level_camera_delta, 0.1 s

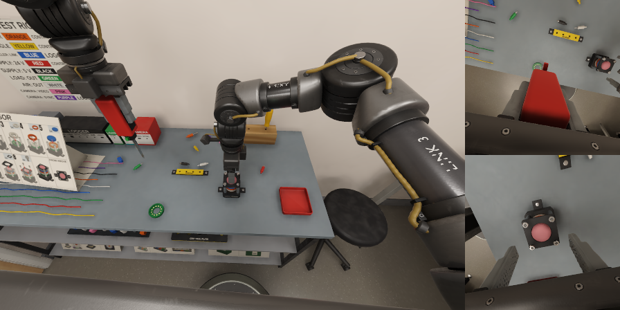R -2 517 367, 0 100 0, 3 0 100, 78. L -279 272 354, -1 100 -1, 100 0 -4, 42. Base. Camera 1519, 0 76 65, 100 0 0

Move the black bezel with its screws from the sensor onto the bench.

R500510499500500500500 L500499500500500500490 B500500500
